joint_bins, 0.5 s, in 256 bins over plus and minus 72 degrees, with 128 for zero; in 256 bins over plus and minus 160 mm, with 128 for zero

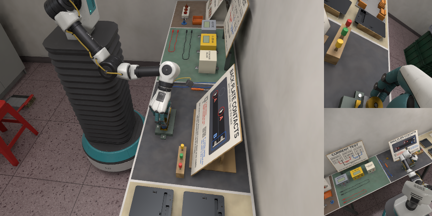R joints 33 12 67 -27 -106 95, 487 -436 89, 0 0 -100, -31 -95 0, 23, tips 15 28 124, 24 65 125, 7 66 125, -10 43 56, -22 42 51. Torso joints 394. Base. Camera 624 -1134 877, -14 69 -71, 99 15 -5

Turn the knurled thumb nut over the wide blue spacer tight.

100 142 169 158 163 57 80 127 120 129 129 133 128 128 132 128 128 128 128 128 128 128 128 128 128 128
